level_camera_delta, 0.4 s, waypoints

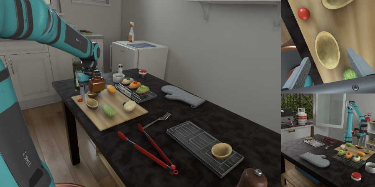R -220 397 751, 0 100 0, 81 0 58, 75. Camera 474, 3 44 90, 100 -8 0

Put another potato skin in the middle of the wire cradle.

R500529499501500501497
